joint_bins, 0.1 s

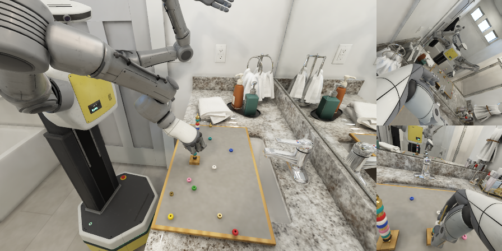R joints 118 55 -119 117 -122 48 -51, 602 -121 80, 13 30 -94, 94 -34 2, 3, tips 17 37 122, 19 64 124, 7 47 73, -11 44 65. L joints 74 57 -2 119 68 -99 136, 609 230 551, 50 -85 -19, -77 -53 35, 104, tips 9 10 133, 25 -112 135, 7 -113 135, -11 -113 131. Torso joints 677. Base. Camera 716 -609 512, -23 80 -55, 97 26 -2

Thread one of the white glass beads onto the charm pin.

127 128 128 128 126 129 129 2 129 127 128 128 129 129 128 128 128 128 128 128 128 128 128 128 128 128 128 255 128 128 128 128 128 128 128 128 128 128 128 128 128 128 128 128
